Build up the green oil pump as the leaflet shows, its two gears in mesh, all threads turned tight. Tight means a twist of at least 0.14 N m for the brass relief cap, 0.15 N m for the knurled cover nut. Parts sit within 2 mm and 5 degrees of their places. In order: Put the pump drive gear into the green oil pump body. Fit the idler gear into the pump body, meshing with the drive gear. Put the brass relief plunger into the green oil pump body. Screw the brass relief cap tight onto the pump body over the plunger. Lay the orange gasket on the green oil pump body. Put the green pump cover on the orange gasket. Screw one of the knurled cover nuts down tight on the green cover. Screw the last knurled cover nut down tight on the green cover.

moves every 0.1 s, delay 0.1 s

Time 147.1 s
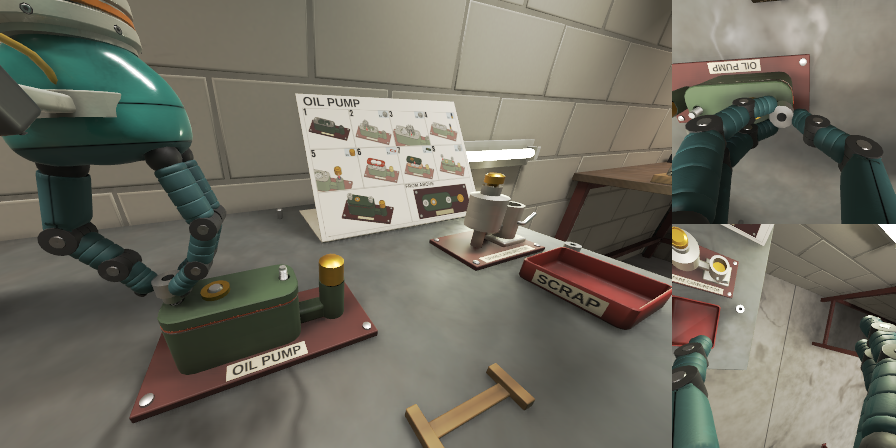C523 R597470321519581555569449552126t500425646i512574647m488574647e633452239 L463525286506600497404505473011t500514645i512486646m488488646e386467274

L499500502500497500500t500497499i500503499m500502499
L499500502500494500500t500501500i500499500m500499500
L499500502501486500500t500502500i500498500m500498500
L499500501501468501500t500503500i500497500m500497500e500497500
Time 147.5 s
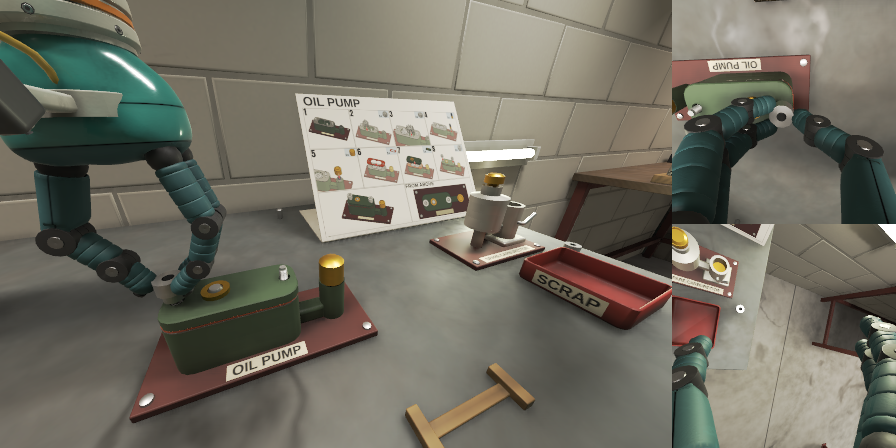C523 R597470321519581555569449552126t500425646i512574647m488574647e633452239 L463525286506600497405505469013t500515645i512484647m488487646e386467274

L499500499500450501500t500503500m500497500
L500500498500442501500
L501500498500441501500m500497500
L502500499500441501500m500498500e506498504
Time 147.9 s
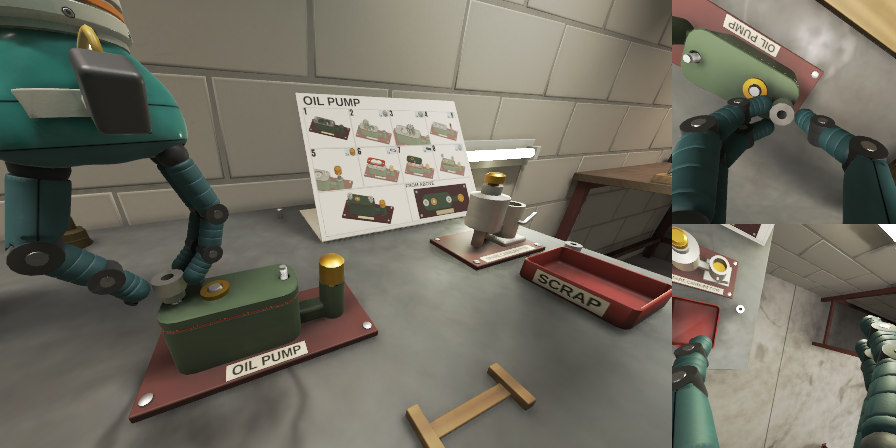C523 R597470321519582555569449552126t500425646i512574647m488574647e633452239 L463525286505600501443503418019t500519645i512482647m488484646e386467274

L502500499499441501500t500501500i500499500m500498500
L502499500499441501500
L502500500499441500500
L502500501499441500500
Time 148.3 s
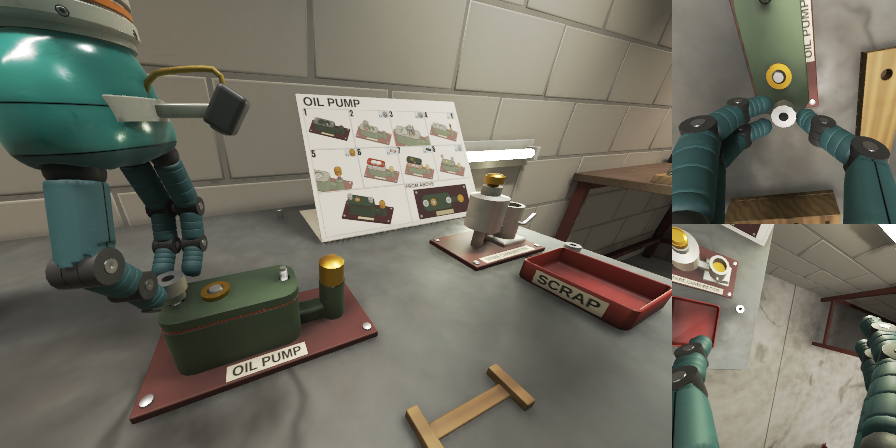C523 R597470321519582555569449552126t500425646i512574647m488574647e633452239 L463525285501600502529502404022t500520645i512481647m488481646e389467276

L501500501499441500500e503499503
L501500501499441500500
L500500501500441500500
L500500501500441500500
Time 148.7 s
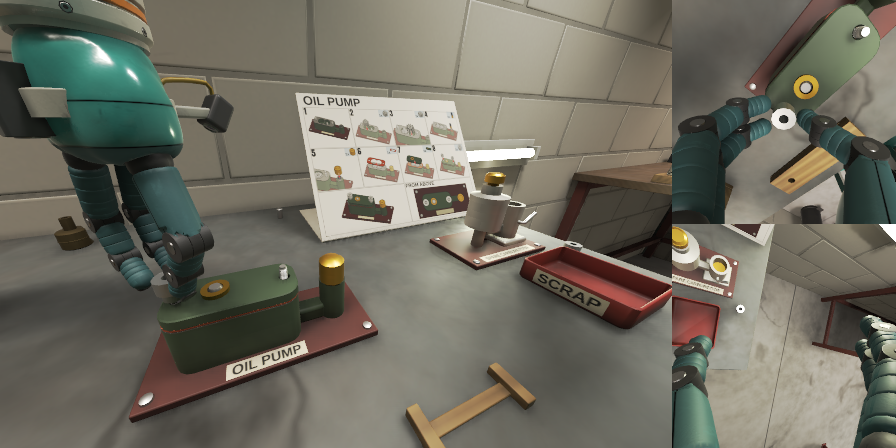C523 R597470321519582555569449552126t500425646i512574647m488574647e633452239 L464524286500600500593500462022t500520645i512481647m488481646e390467277

L500500501501441500500e501498500
L500500501501441500500t500501500
L500500501501441500500
L499501501500440499500
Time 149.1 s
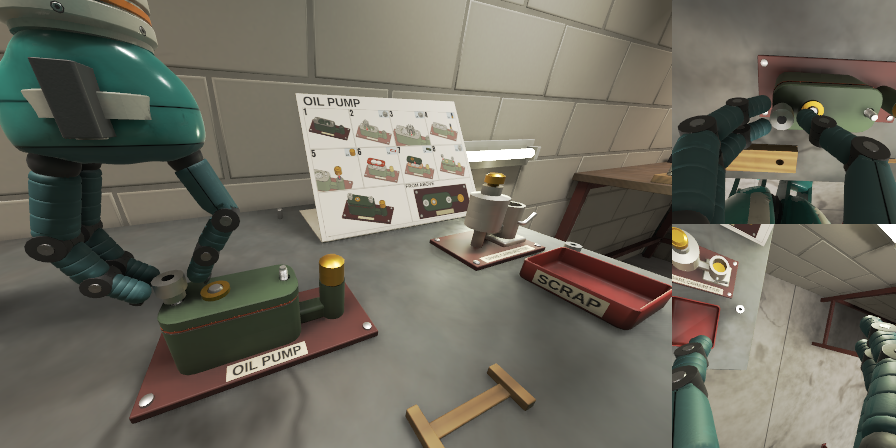C523 R597470321519581555569449552126t500425646i512574647m488574647e633452239 L464524286500600500588500548022t500520645i512481647m488481646e390467277

L499499501500441499500
L499499500500441500500e500497500
L499500500500441501500
L499500500501441500500
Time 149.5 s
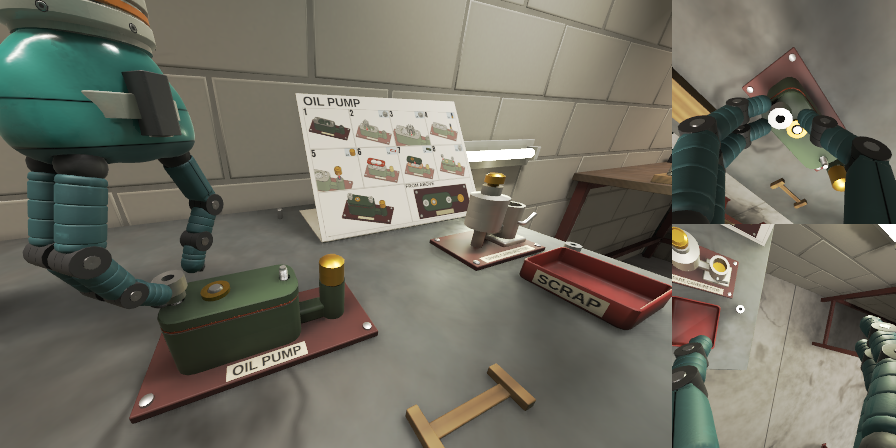C523 R597470321519582555569449552126t500425646i512574647m488574647e633452239 L464525286500600500517500599023t500521645i512481647m488481646e390468277

L499500500501441500500
L499500499500441500500
L500500499500441500500e500498500
L500500499501441500500
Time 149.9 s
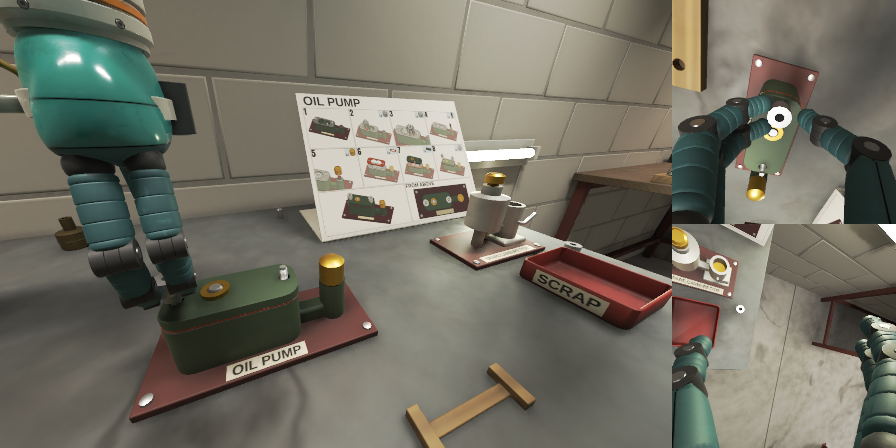C523 R597470321519582555569449552126t500425646i512574647m488574647e633452239 L463524286500600500434500575023t500521645i512481647m488481646e389468276

L500500499501445500500
L500501500500466500500
L500500500500488500500
hold
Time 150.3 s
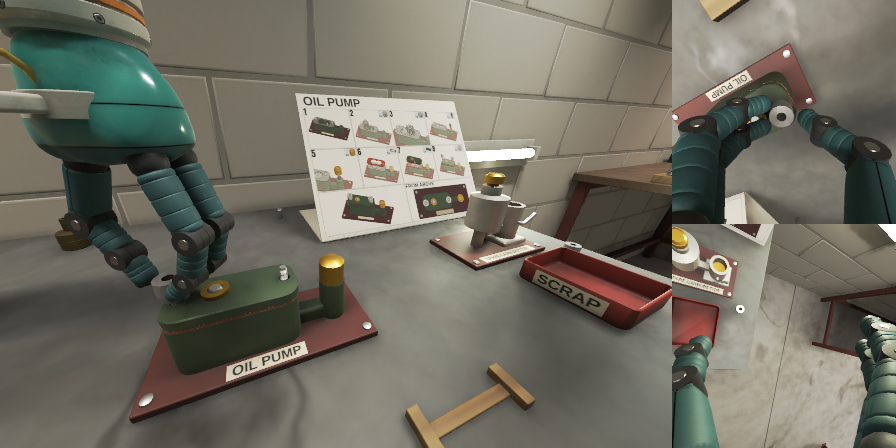C523 R597470321519582555569449552126t500425646i512574647m488574647e633452239 L463525286500600500401500511023t500521645i512481647m488481646e390468276

hold
Lt500497500i500504500m500503500
L499500500500501500500t500496500i500505500m500504500
Lt500496500i500505500
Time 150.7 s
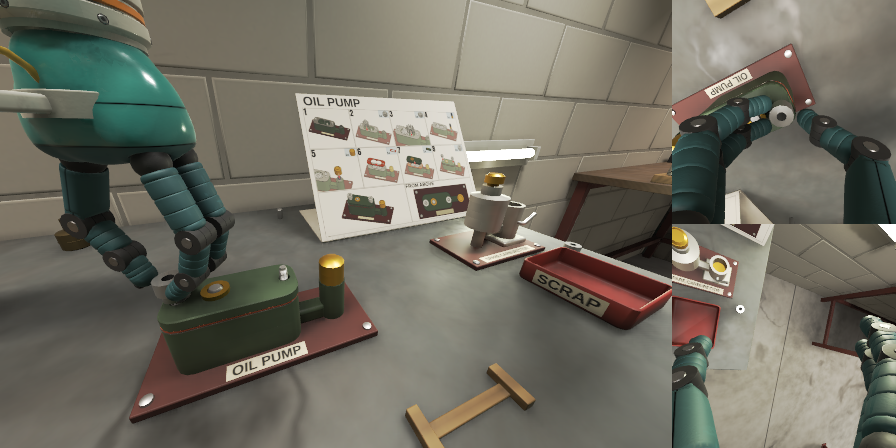C523 R597470321519582555569449552126t500425646i512574647m488574647e633452239 L463525286500600500400500510020t500519645i512482647m488482646e389468276

L500500500500503500500t500496501i500501500m500504501
L500500500500508500500t500496500m500504500
L500501500499516500500t500499500i500502499m500500499
L500501501499532500500t500495497i500507497m500503498
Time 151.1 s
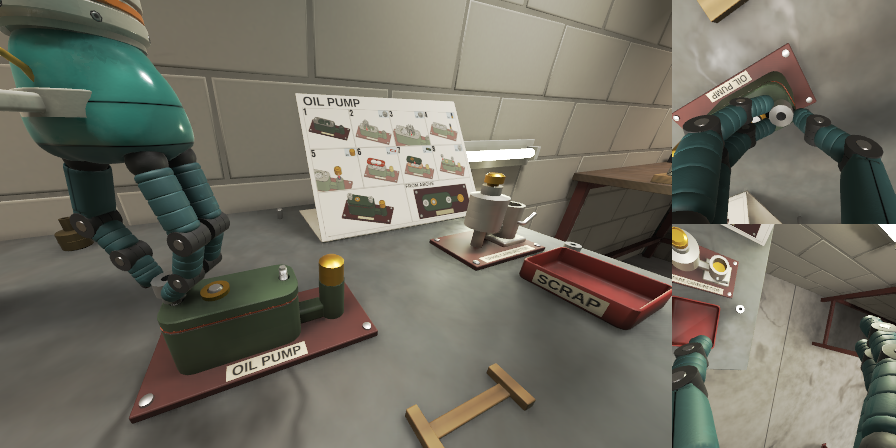C523 R597470321519582555569449552126t500425646i512574647m488574647e633452239 L463524286500600500402500519015t500516646i512483647m488485647e389468276

L500500501500547500500t500491495i500511496m500506497
L500500501500553500500t500491496m500507498e500497500
L500500501500555500500
L500500501500556500500
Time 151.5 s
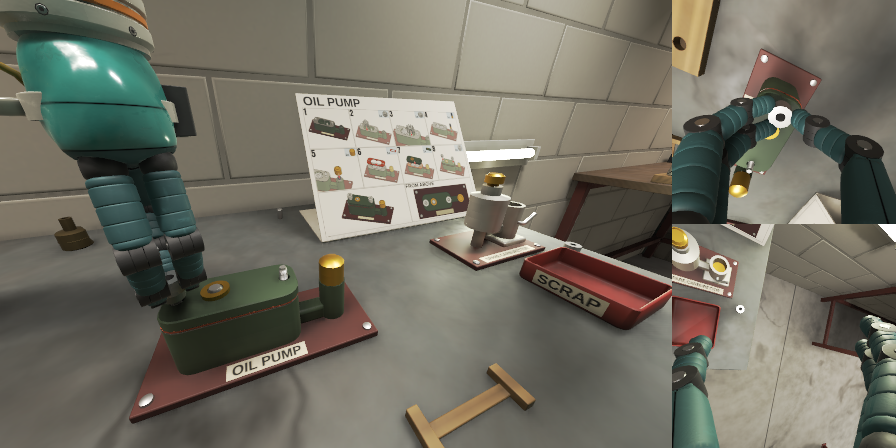C523 R597470321519581555569449552126t500425646i512574647m488574647e633452239 L463525286500600500437500577011t500514644i512484646m488487646e389468276

L500500500500555500500t500491497i500511497m500507498
L500500500500555501500t500490496i500512496m500508497
L500500500500555501500t500488495i500512496m500509497
L500500501499555500500e500496500
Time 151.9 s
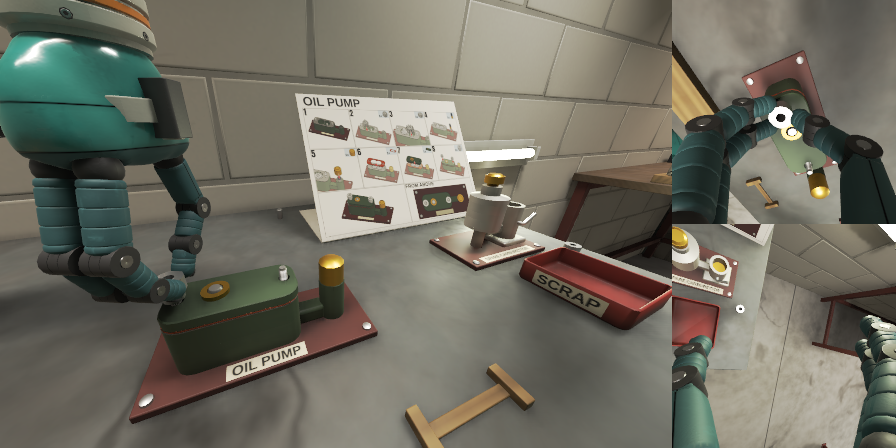C523 R597470321519582555569449552126t500425646i512574647m488574647e633452239 L464525286500600500515500599011t500514644i512486646m488487646e390468277

L499500501499555500500
L499500501500555500500
L499500501501555500500
L499500501500555500500
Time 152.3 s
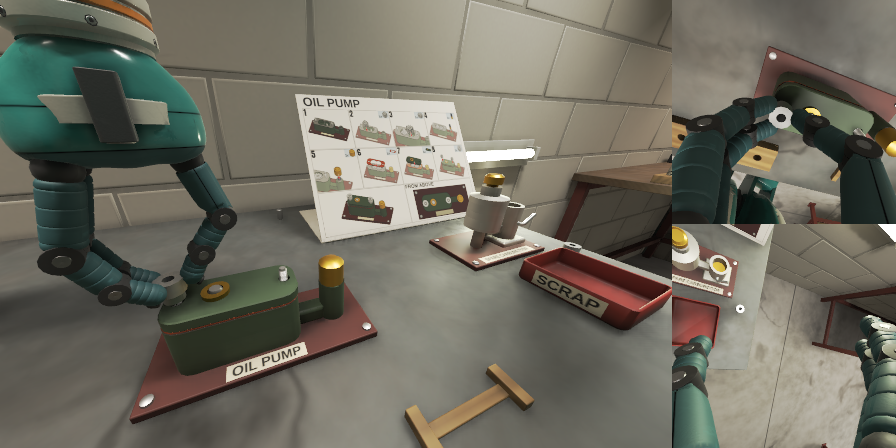C523 R597470321519582555569449552126t500425646i512574647m488574647e633453239 L464525286500600500583500555010t500514645i512486646m488487646e390468277

L499500501500555500500
L499500501500555500500
L499500501500555500500e499496500
L499500501500555500500
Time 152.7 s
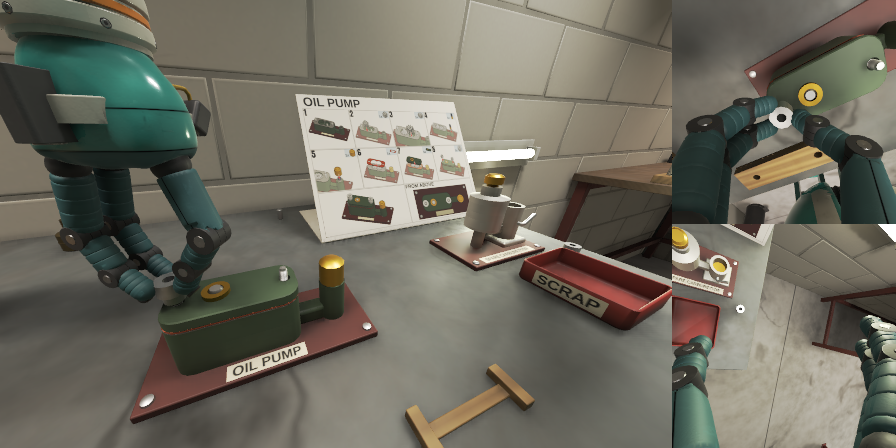C523 R597470321519582555569449552126t500425646i512574647m488574647e633453239 L464525285500600500597500476010t500514645i512486646m488488646e390468277

L499500502500555500500
L499500502500555500500
L499500502500555500500
L499500502500555500500
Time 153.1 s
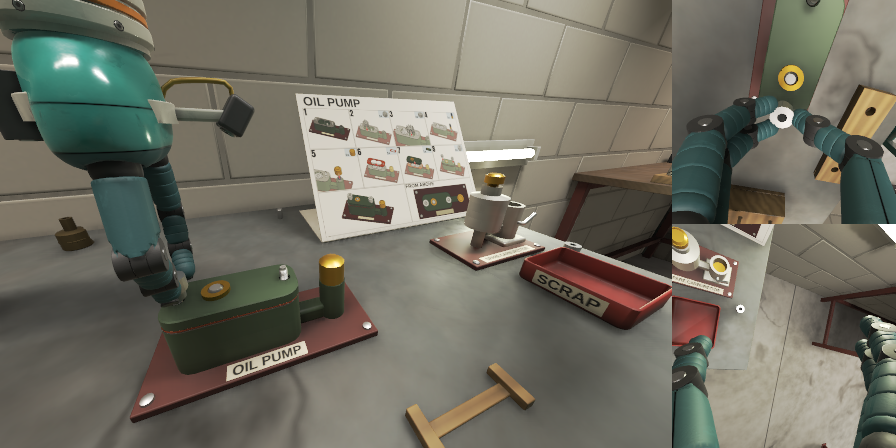C523 R597470321519581555569449552126t500425646i512574647m488574647e633452239 L464525285500600500547500412010t500515645i512487646m488488646e390467277

L499500502500555500500
L499500502500555500500e498496499
L499500502500555500500
L499500502500555500500
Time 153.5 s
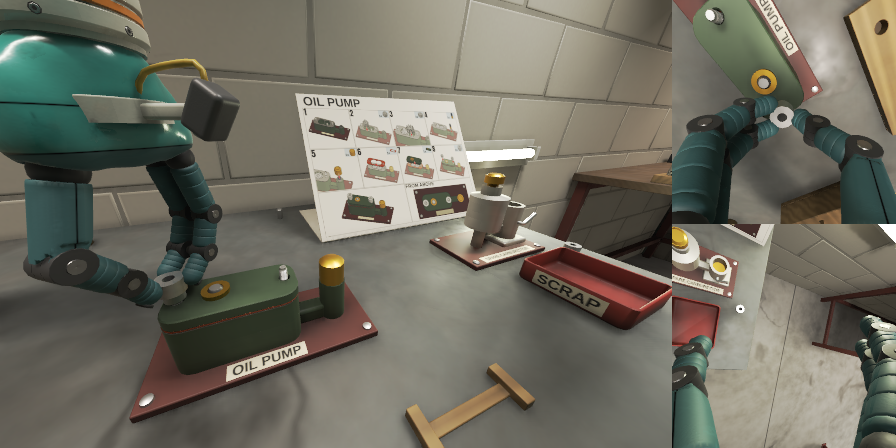C523 R597470321519581555569449552126t500425646i512574647m488574647e633452239 L463525285500600500467500406010t500515645i512486646m488488646e390467277

L499500502499555500500
L499500502499555500500
L500500502500551500500
L500500501500532500500
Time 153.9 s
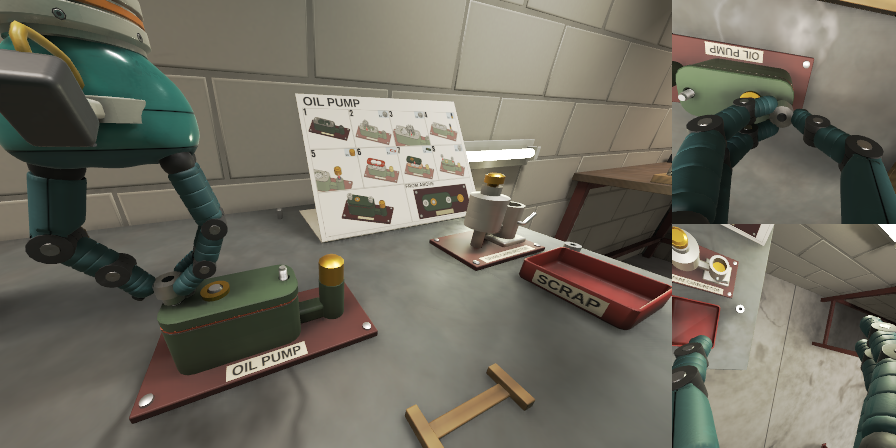C523 R597470321519582555569449552126t500425646i512574647m488574647e633452239 L463525286500600500408500461010t500515645i512486646m488488646e389467276

hold
L499500501500502500500
Lt500491496i500507497m500504498
Lt500490496i500508497m500505498
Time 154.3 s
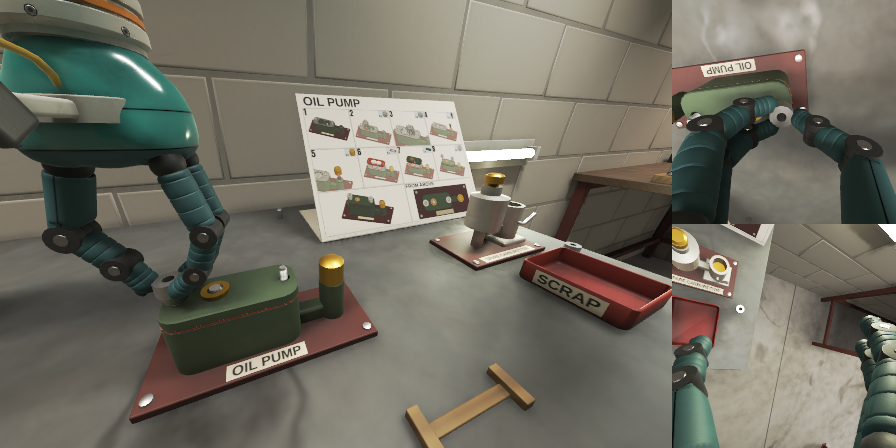C523 R597470321519582555569449552126t500425646i512574647m488574647e633452239 L463525286500600500402500479010t500514645i512486646m488488646e389467276

Lt500492497i500507498m500504499
L500500501500499500500t500497499i500503499m500502499
L500500501500498500500t500501500i500499500m500499500
L500500501500494500500t500502500i500498500m500498500
L500500500501487500500t500503500i500497500m500497500
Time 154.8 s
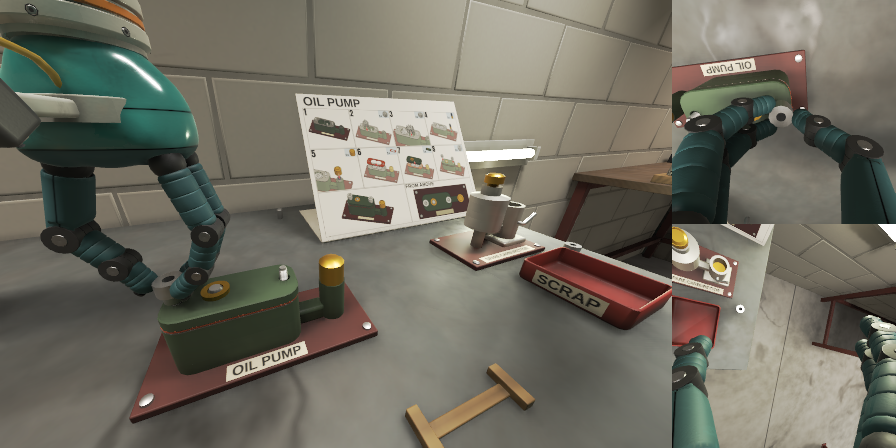C523 R597470321519582555569449552126t500425646i512574647m488574647e633452239 L463525286500600499403500477013t500515645i512484647m488486646e389467276

L500500500501469500500t500503500e500497500
L500500500500451500500m500498500
L501500499500442500500t500501500
L501501499500441500500t500501500i500499500m500498500
